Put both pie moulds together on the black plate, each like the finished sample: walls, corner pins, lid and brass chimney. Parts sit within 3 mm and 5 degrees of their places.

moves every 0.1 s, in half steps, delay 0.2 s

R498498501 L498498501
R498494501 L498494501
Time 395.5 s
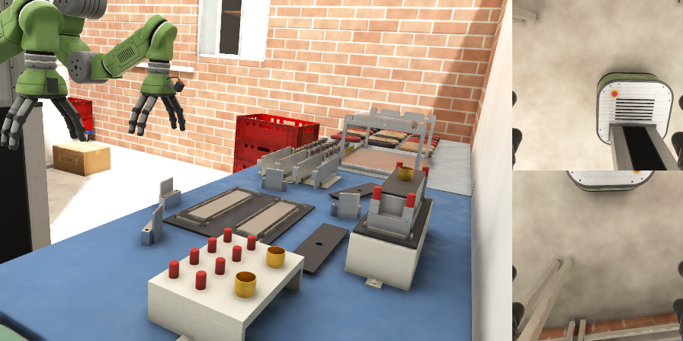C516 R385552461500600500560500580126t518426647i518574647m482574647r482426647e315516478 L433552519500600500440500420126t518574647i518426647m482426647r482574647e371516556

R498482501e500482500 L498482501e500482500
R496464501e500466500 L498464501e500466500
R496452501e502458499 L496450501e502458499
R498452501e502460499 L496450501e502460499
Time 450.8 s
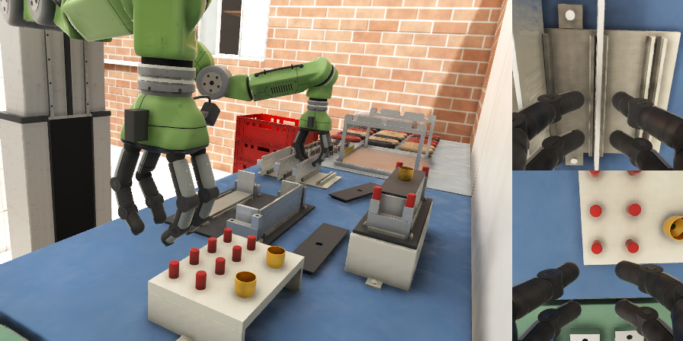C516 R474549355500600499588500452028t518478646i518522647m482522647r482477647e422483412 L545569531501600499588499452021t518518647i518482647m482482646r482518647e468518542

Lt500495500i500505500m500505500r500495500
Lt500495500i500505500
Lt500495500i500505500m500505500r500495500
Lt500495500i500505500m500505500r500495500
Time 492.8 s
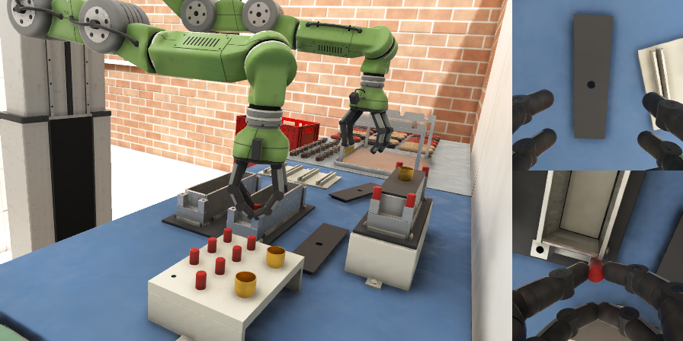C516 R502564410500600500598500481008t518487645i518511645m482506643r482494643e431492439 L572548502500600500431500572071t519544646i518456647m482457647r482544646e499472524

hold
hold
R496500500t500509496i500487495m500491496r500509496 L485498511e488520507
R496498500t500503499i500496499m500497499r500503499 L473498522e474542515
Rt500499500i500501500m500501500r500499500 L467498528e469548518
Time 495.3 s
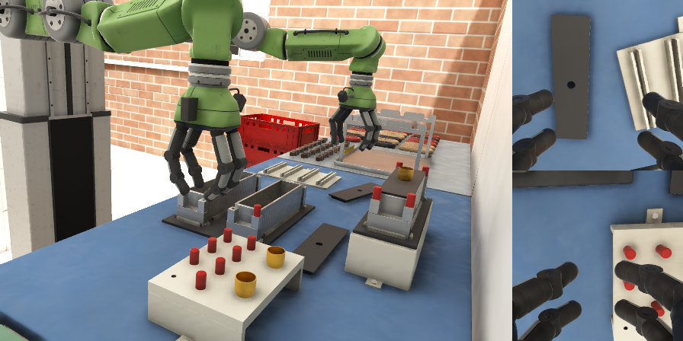C516 R481549389500600500587500451029t518477647i518522647m482522647r482478647e417488433 L567548507500600500431500572071t519544646i518456647m482457647r482544646e492482528

B510496500
B521493500
B531490500
B538487499
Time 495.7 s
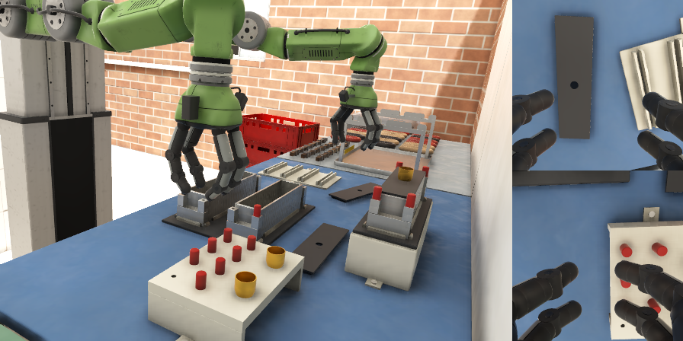C516 R483548388500600499587499451029t518477647i518522647m482522647r482478647e419488432 L568548506500600500431500572071t519544646i518456647m482457647r482544646e493482527

B541486499
B540486500
B536488500
B528491500
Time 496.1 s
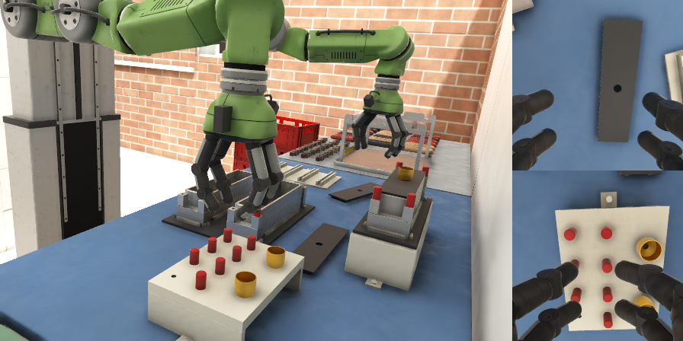C516 R496549373500600500587500451029t518477647i518522647m482522647r482478647e430488419 L581549491500600501431499572071t519544646i518456647m482457647r482544646e504482514

B518494500
R492494509500502500500 B507497500
R495494507
hold
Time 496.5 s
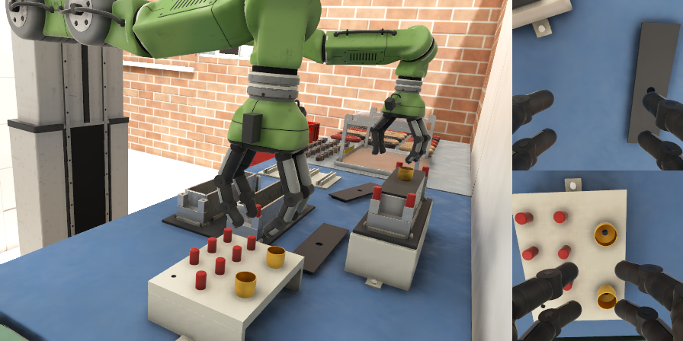C516 R503549364500600500587500451029t518477647i518522647m482522647r482478647e438488410 L588549482500600501431499572071t519544646i518456647m482457647r482544646e512483505

hold
hold
hold
hold
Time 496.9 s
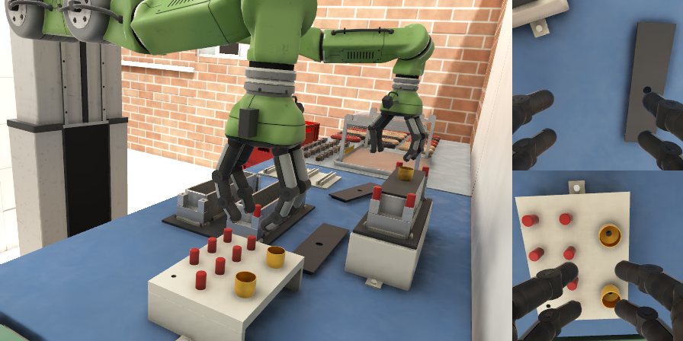C516 R502548366500600500587500450029t518477647i518522647m482522647r482478647e438488409 L587548484500600500431500572071t519544646i518456647m482457647r482544646e513482504

hold
hold
hold
R473502485500502500500 L482498522
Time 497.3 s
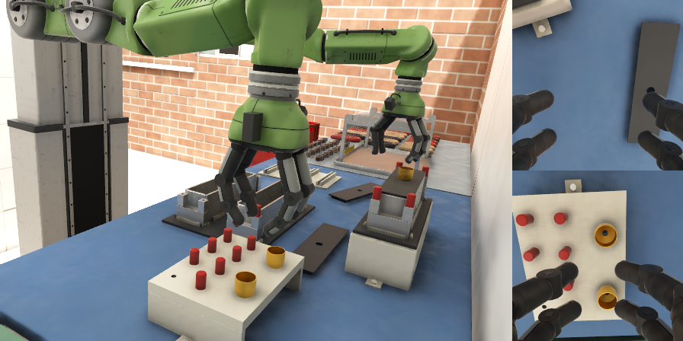C516 R502549365500600500587500450029t518477647i518522647m482522647r482478647e438488409 L588548483500600500431500572071t519544646i518456647m482457647r482544646e513482504

R451510466500506500500 L468498541
R426520448500508500500 L453498559
R415526440499508498500 L444498571
R429536453499508498500 L449498564
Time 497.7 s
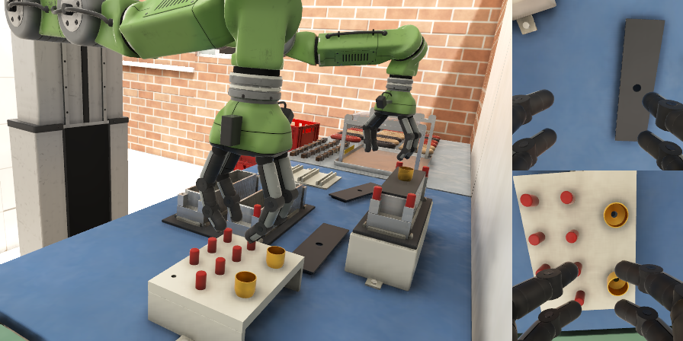C516 R496550360500600500585500448029t518477647i518522647m482522647r482478647e436489408 L583548489500600500431500572071t519544646i518456647m482457647r482544646e509485507

R456538472 L462498547
R481526488 L482500524
hold
hold
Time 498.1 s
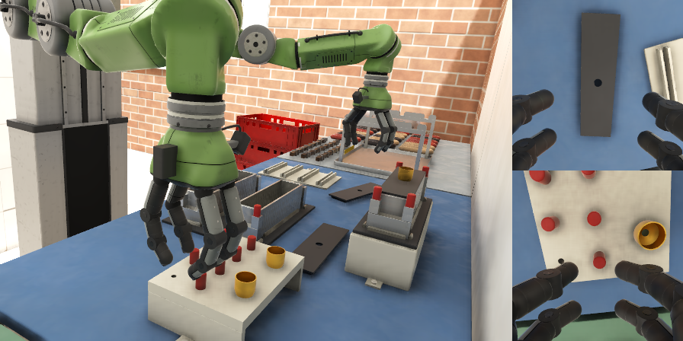C516 R482558351501600500583500444029t518477647i518522647m482522647r482478647e428494406 L574548501501600500431501572071t519544646i518456647m482457647r482544646e498491514

hold
hold
hold
hold
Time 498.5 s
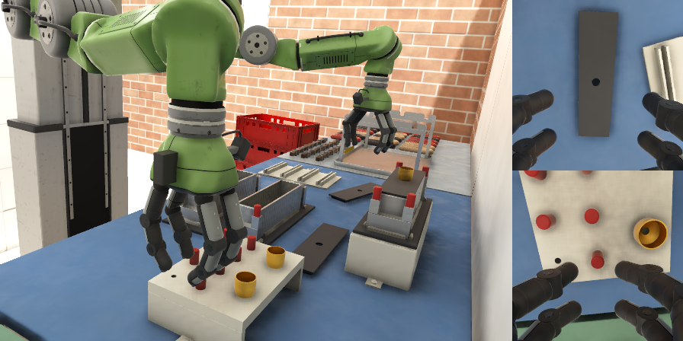C516 R483558351500600500583500444029t518477647i518522647m482522647r482478647e428494406 L575548501500600500431500572071t519544646i518456647m482457647r482544646e498491514

R497498502
hold
hold
L498498501
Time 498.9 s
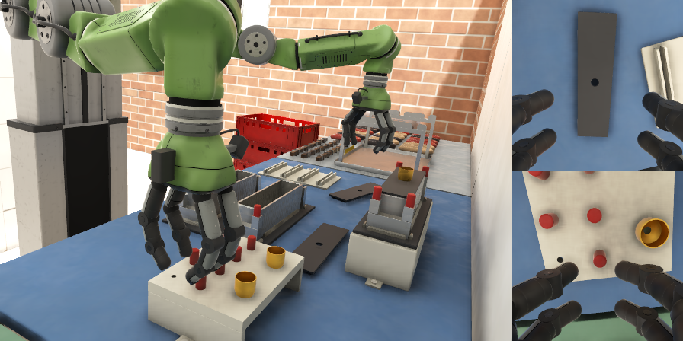C516 R482558351500600500583499444029t518477647i518522647m482522647r482478647e428494406 L574548501500600500431500572071t519544646i518456647m482457647r482544646e498491514

hold
R498506501t500506500i500494500m500494500r500506500
R500522500502502499500t500511500i500489500m500489500r500511500
R502530499t500502499i500496499m500496499r500504499
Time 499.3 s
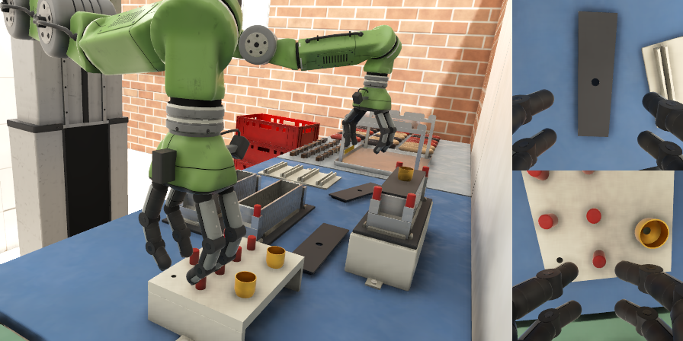C516 R483558351500600500583500444029t518477647i518522647m482522647r482478647e428494406 L574548501500600500431500572071t519544646i518456647m482457647r482544646e498491514

R500528500500500500500t500507497i500489496m500489496r500511496
R498518501t500504500i500496500m500496500r500504500
R498506501t500502501i500498501m500498501
Rt500498501i500501501m500503501r500498501
